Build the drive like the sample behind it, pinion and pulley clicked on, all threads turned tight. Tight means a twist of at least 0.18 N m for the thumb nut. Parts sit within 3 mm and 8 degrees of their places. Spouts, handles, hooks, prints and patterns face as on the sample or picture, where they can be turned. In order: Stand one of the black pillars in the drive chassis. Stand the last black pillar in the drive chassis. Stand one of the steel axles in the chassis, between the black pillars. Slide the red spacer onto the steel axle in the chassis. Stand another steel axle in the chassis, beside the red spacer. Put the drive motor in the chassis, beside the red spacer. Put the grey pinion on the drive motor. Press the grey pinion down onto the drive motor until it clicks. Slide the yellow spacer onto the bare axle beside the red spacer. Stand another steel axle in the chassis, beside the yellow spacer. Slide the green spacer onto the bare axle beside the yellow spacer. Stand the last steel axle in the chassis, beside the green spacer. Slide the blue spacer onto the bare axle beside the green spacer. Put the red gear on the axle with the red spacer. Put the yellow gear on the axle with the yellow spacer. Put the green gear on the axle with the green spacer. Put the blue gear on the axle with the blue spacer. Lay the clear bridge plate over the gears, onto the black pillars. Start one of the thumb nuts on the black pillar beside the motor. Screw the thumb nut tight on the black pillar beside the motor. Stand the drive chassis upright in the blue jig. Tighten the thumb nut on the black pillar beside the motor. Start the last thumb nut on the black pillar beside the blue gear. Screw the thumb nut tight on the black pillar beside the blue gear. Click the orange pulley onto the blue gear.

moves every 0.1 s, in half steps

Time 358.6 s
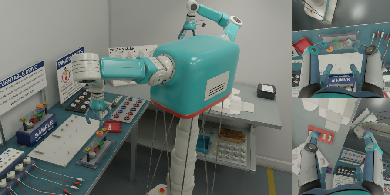C528 R572622689500600500429500430126t500427623i572500623m500572623r428500623e639595689 L449680530500600501537501407075t500544623i544500624m500456624r457500623e452587469

L503488473
L501494487
hold
hold
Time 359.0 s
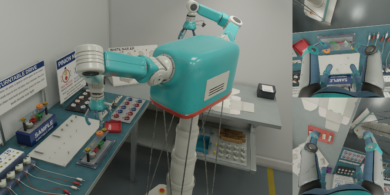C528 R571622689500600500429500430126t500427623i572500623m500572623r428500623e639595689 L450678527501600501538501408075t500544623i544500623m500456624r456500623e455582468

hold
hold
hold
hold
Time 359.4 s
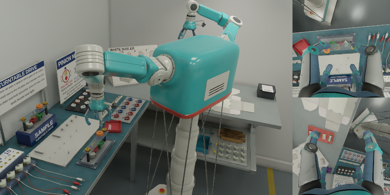C528 R571622689500600500429500430126t500427623i572500623m500572623r428500623e639595689 L450678527501600501538501407075t500544623i544500623m500456624r456500623e455582468

hold
hold
hold
hold
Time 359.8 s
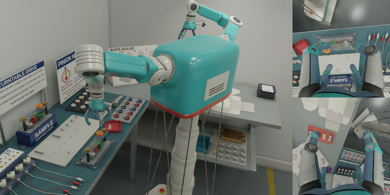C528 R571622689500600500429500430126t500427623i572500623m500572623r428500623e639595689 L450678527501600501538501407075t500544623i544500623m500456624r456500623e455582468

done
